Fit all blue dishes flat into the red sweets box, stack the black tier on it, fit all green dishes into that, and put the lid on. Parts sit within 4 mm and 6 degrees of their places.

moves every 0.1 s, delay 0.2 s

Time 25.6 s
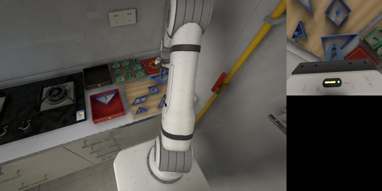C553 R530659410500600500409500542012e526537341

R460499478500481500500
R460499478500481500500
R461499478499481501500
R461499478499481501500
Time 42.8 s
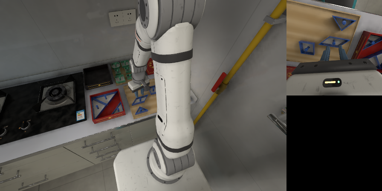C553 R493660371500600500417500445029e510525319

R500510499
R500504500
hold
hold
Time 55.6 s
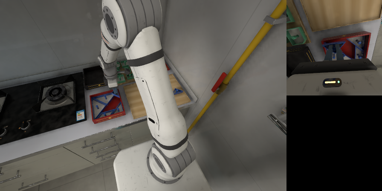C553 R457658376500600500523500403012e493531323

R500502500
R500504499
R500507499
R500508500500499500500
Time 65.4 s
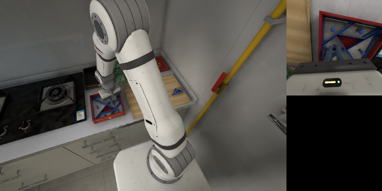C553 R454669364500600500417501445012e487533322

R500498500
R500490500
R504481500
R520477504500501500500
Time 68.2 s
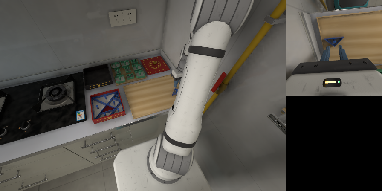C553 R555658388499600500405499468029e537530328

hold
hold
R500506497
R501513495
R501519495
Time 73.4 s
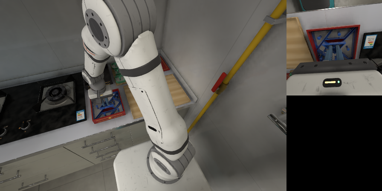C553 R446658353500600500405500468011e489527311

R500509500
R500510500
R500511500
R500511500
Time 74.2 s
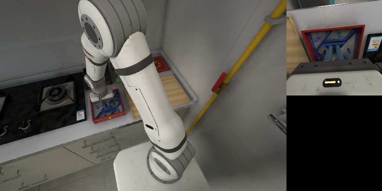C553 R446666353500600500405500468011e485531315

R500505500
hold
hold
R500500500
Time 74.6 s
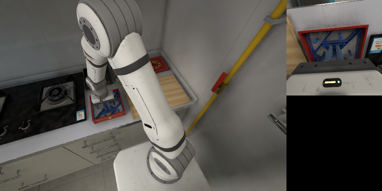C553 R446669353500600500405500468011e483532317

hold
R500500500500500500510
R500500500500500500509
hold
hold
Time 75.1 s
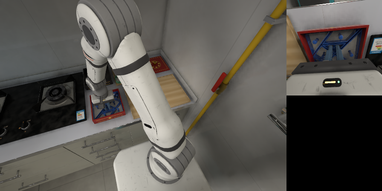C553 R446669353500600500405500468016e483532317

R500498500
R500490500
R500479501
R500467508
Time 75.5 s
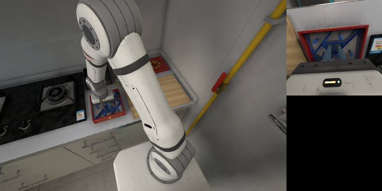C553 R446669353500600500405500468020e483532317

R499462517
R498471533
R496485547
R496495554
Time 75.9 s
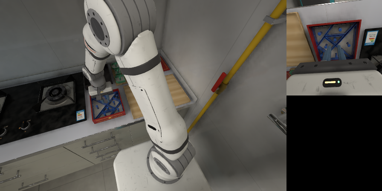C553 R445655359500600500405500468020e489528313

R496497555
R496497554501499500500
R496498555
R496498555
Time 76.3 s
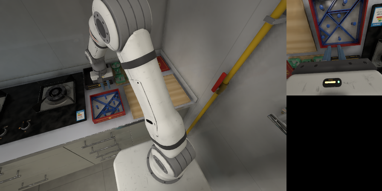C553 R444652381500600499405500468020e488533323

R496498554
R496498551
R496498547
R497498535
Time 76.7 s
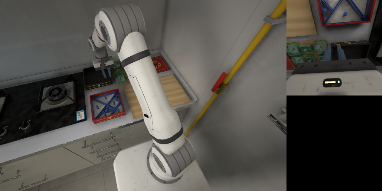C553 R442652404500600500405500467020e486542336

R498499522
R499500510
R500502503
R500502500
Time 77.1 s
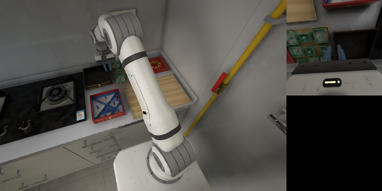C553 R441651418500600500405500467020e484551345

R500502499
hold
hold
hold
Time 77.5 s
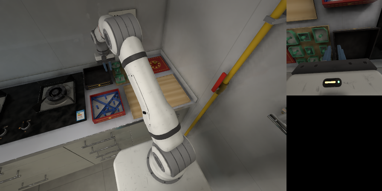C553 R441652418500600500405500467020e484552345

R499506502
R499515503
R498525505
R499531505
R499532503
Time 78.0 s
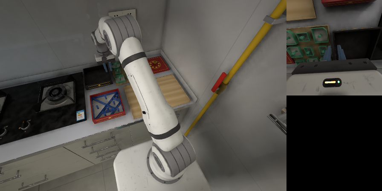C553 R441655419500600500405500467020e483554346

R500527501
R500518500
R500510500
R500504500
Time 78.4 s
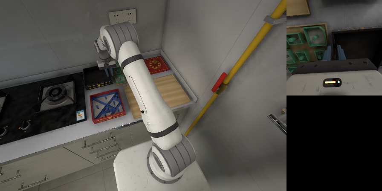C553 R440668420500600500405500467020e480560351

hold
R500500499500500500480
hold
R500500500
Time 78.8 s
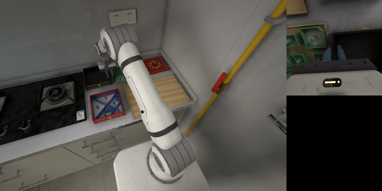C553 R440671420500600500405500467020e480562351

hold
hold
hold
R500498500
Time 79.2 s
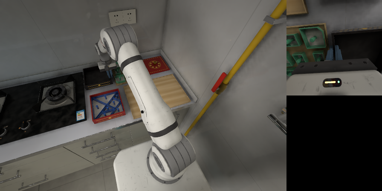C553 R440671420500600500405500468006e480562351

R500489500
R501478498
R503466490
R508461478
R512469465
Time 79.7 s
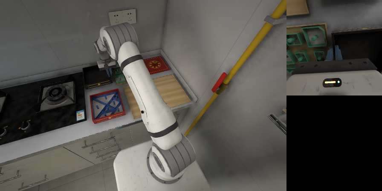C553 R441667420501600500405501467006e481560350

R516483455
R518494450
R518498449
R518499449
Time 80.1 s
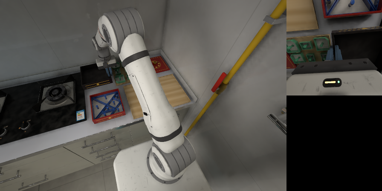C553 R445655406501600501405501467006e486545339

R518499449
R518499449
R518499449499501501500
R517499452
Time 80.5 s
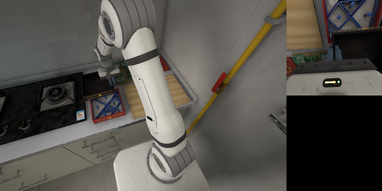C553 R453655385501600501405501467006e491533326

R515500457
R511502468
R507503481
R503503492
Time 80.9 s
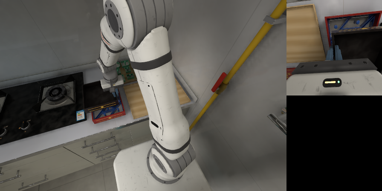C553 R460655364501600500405501468006e497526314

R501503497
hold
R499500500
R499500501500500502500
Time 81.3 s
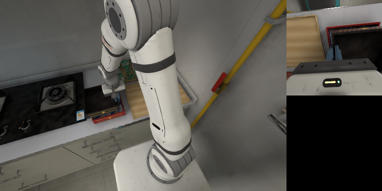C553 R462656359501600500405501468006e498525312

hold
R500499500
hold
hold
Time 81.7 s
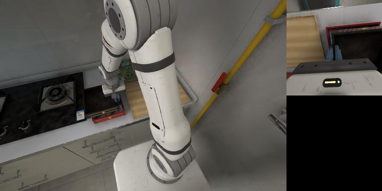C553 R462657359500600500405500468006e498525312

hold
R507500499501500502500
R513501498502500503500
R514502498
R510503498501500502500
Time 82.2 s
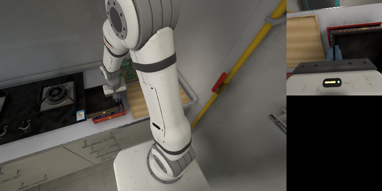C553 R464657359499600501405499468006e498525312

R506505499
R502504500
R500502500
R500500500
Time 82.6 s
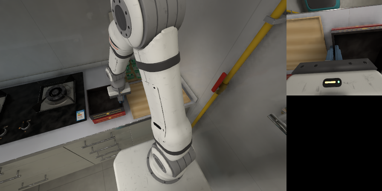C553 R468659358497600502405498468006e500524312

R502500498
R503500498
R501499499500500500500
R500499500499500499500
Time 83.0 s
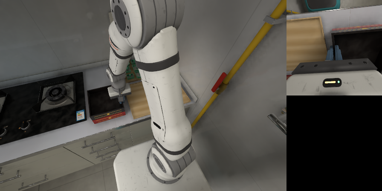C553 R468660358498600502405498468006e500525312

R499500500
R499501501500500500500
R499500501500500500500
hold
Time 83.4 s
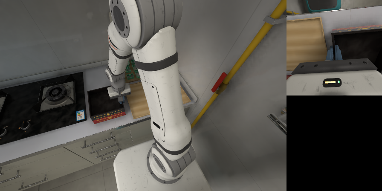C553 R468660358499600501405500468006e499525313

hold
hold
R500500500500500500515
hold
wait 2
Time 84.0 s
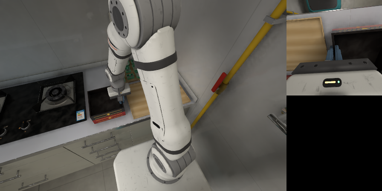C553 R468660358500600500405500468006e499525314

hold
hold
R500494500
R500483501
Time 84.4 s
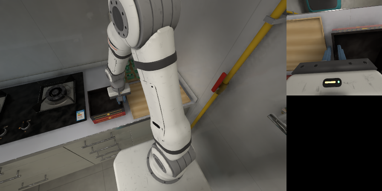C553 R468660358500600500405500468021e499525314

R499477513
R498478533
R497486550
R497494556
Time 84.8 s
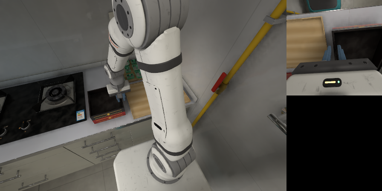C553 R468655361499600501405500468021e501524311

R497498557500500499508
R497499557
R497500557
R497500557
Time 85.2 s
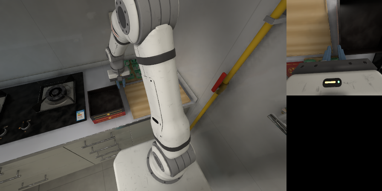C553 R466651383500600500405500468021e499529322

R497500558
R496500558
R497500557
R497499557
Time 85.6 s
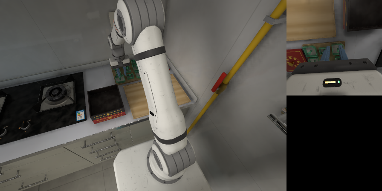C553 R465651408500600499405500468029e497539337

R497499557
R496500557
R496500555
R497500552
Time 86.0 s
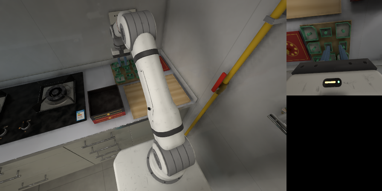C553 R464651432500600499405500468029e494554352

R497500544
R498500532
R499500519
R500501508
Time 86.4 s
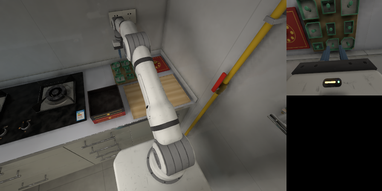C553 R463651454500600499405500468029e492577366

R499502502
hold
hold
R500500500
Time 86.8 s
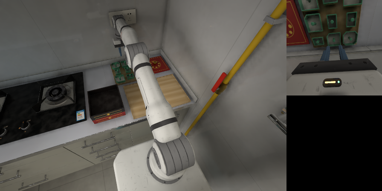C553 R463652459500600500405500468029e492588370

hold
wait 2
R501510499
R502522498
R503532498
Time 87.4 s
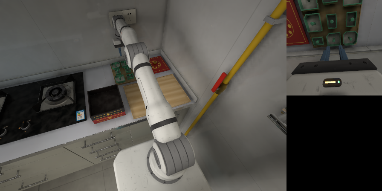C553 R462652459500600500405500468029e492588370

R502535499
R501528499
R500516499
R500506499
